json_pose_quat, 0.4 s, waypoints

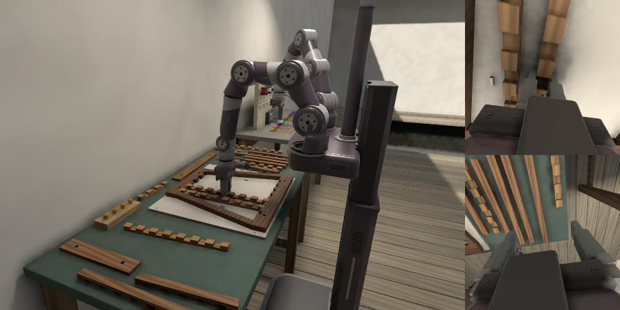R 325 -431 227, 0 0 -100, 0 -100 0, 94. L 376 179 27, 0 0 -100, 0 -100 0, 22. Base. Camera -58 1148 566, 36 -87 -33, -92 -39 1
{"right": {"position": [0.325, -0.431, 0.227], "rotation": [0.000, -1.000, 0.000, 0.001], "gripper": 0.094}, "left": {"position": [0.376, 0.179, 0.027], "rotation": [0.001, -1.000, -0.002, 0.001], "gripper": 0.022}, "base": [0.000, 0.000, 0.000]}

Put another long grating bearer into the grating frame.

{"right": {"position": [0.325, -0.431, 0.228]}, "left": {"position": [0.376, 0.179, 0.025], "rotation": [0.001, -1.000, -0.002, 0.000], "gripper": 0.032}}
